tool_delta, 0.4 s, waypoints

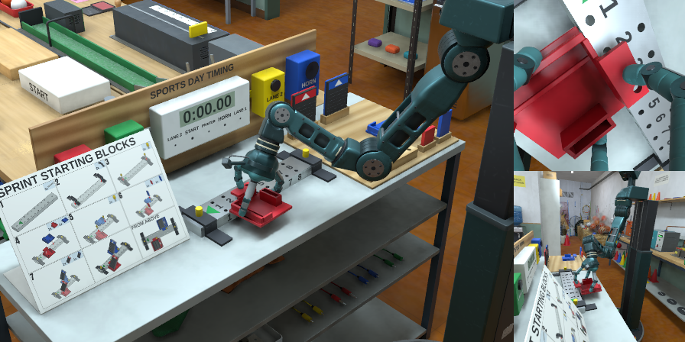R -21 1057 1592, -24 94 25, 27 -18 95, 95, tips 0 -68 152, 30 17 151, -56 32 152. Base. Camera 1132, 0 53 85, 100 0 0

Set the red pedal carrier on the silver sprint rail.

R500499504501498501485t500521501i500500500m526484498 B500500500
